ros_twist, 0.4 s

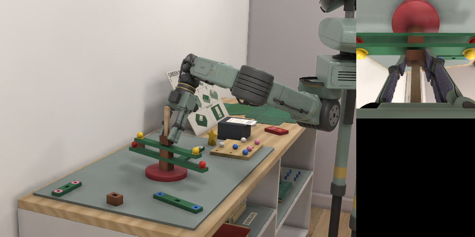R 702 34 144, 31 41 -86, -80 61 0, 37. Base. Camera 542 1618 585, 8 -97 -24, -100 -9 2

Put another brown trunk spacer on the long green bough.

twist: {linear: {x: 0.000, y: 0.000, z: -0.013}, angular: {x: 0.00, y: 0.00, z: 0.00}}
gripper: {position: 0.048}
cmd_vel: {linear: {x: 0.000, y: 0.000}, angular: {z: 0.000}}
